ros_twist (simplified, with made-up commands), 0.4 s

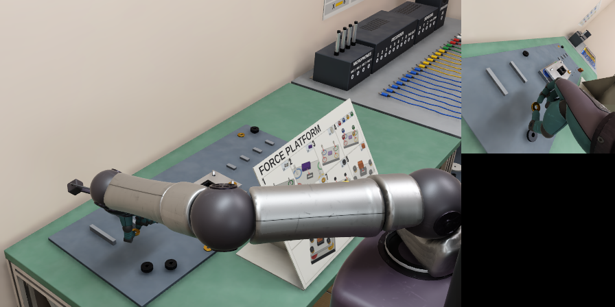R 653 125 75, 1 -1 -100, 34 -94 2, 10, tips 18 27 107, 18 59 109, 6 43 66, -10 40 59, -21 40 54. Base. Camera -164 820 951, 52 -67 -53, -78 -62 1

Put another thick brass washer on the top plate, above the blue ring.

twist: {linear: {x: 0.051, y: -0.220, z: 0.005}, angular: {x: 0.00, y: 0.00, z: 0.00}}
gripper: {position: 0.000}
thumb: {thumb_x: 0.000, thumb_y: 0.000, thumb_z: 0.000}
index: {index_x: 0.000, index_y: 0.000, index_z: 0.000}
middle: {middle_x: 0.000, middle_y: 0.003, middle_z: -0.008}
ring: {ring_x: 0.000, ring_y: 0.000, ring_z: 0.000}
little: {little_x: -0.001, little_y: 0.002, little_z: -0.004}
cmd_vel: {linear: {x: 0.000, y: 0.000}, angular: {z: 0.000}}
